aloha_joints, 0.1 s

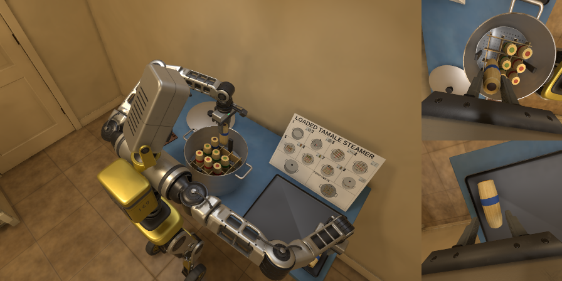R joints 91 90 -108 72 -85 74 -21, 325 -630 76, 0 0 -100, -2 100 0, 58. L joints 120 4 -103 82 121 -85 -17, 411 -48 287, 0 0 -100, -100 0 0, 36. Torso joints 473. Base. Camera -181 -513 1109, 47 43 -77, 66 -75 -2
[2.092, 0.066, -1.798, 1.431, 2.112, -1.477, -0.291, 0.32, 1.596, 1.571, -1.889, 1.250, -1.476, 1.290, -0.358, 0.52, 0.473, 0.000, 0.000, 0.000]

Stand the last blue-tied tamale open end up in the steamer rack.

[2.032, 0.061, -1.843, 1.482, 2.052, -1.400, -0.254, 0.29, 1.543, 1.549, -1.923, 1.234, -1.441, 1.211, -0.362, 0.52, 0.473, 0.000, 0.000, 0.000]
